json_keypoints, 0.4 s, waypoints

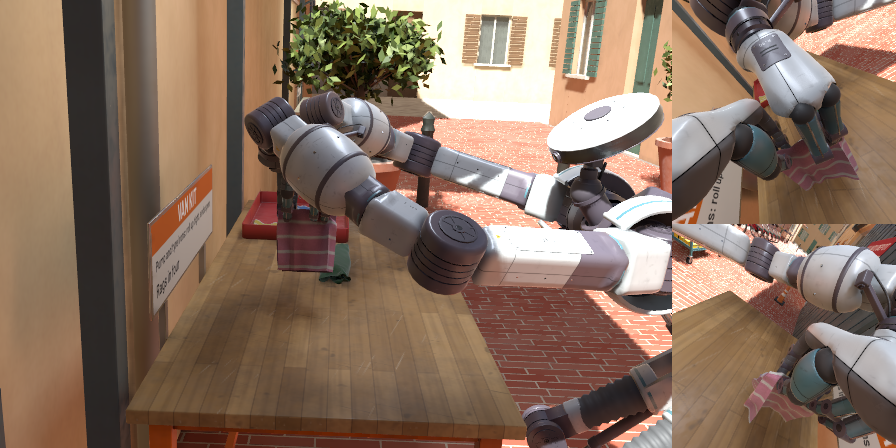R 779 18 1087, 5 5 -100, -1 100 5, 1, tips 22 50 151, 30 70 154, 6 71 153. L 856 19 1087, -3 -5 -100, 0 100 -5, 0, tips 22 -49 152, 30 -69 154, 6 -69 153. Base. Camera 752 1505 1459, 0 -97 -26, -100 -1 4
{"right": {"points": [772.2, 12.0, 1207.2, 778.9, 7.3, 1087.0, 778.7, 28.0, 1088.0], "thumb": [21.7, 49.5, 151.1], "index": [29.5, 70.2, 153.6], "middle": [5.6, 71.0, 153.2]}, "left": {"points": [859.3, 25.5, 1207.2, 856.0, 29.2, 1086.9, 856.0, 9.2, 1087.9], "thumb": [22.3, -49.2, 152.0], "index": [30.3, -69.3, 154.1], "middle": [6.2, -68.7, 153.5]}, "base": [0.0, 0.0, 0.000]}

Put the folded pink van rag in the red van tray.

{"right": {"points": [772.7, 10.8, 1206.7, 779.2, 6.7, 1086.6, 779.1, 26.6, 1087.5], "thumb": [23.5, 60.4, 147.1], "index": [29.3, 61.8, 150.7], "middle": [5.8, 67.6, 151.6]}, "left": {"points": [860.1, 24.4, 1206.5, 856.7, 28.2, 1086.2, 856.7, 8.2, 1087.2], "thumb": [23.0, -63.3, 147.0], "index": [29.6, -58.5, 150.1], "middle": [6.4, -64.8, 151.6]}, "base": [-0.3, -49.2, 0.000]}
